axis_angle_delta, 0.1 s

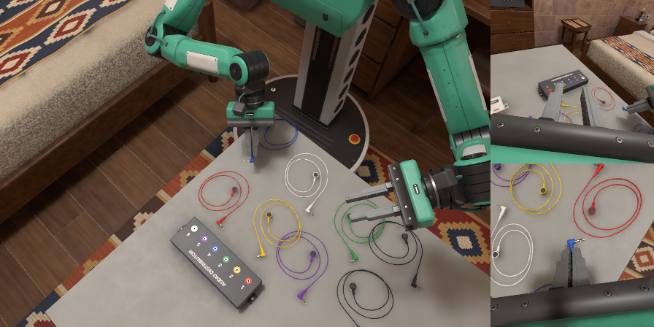R 476 106 860, 42 37 -83, 58 -81 -7, 3. L 547 393 1065, 66 -67 -33, -71 -71 2, 26. Camera 878 415 1763, -36 -29 -89, -62 79 -1

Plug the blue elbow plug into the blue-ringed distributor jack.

right position: 2.3 1.0 0.6; rotation: 0.54 -0.16 -0.82 9.1; gripper: 0.0
left position: 3.0 -2.6 -2.2; rotation: 0.05 0.93 -0.36 9.7
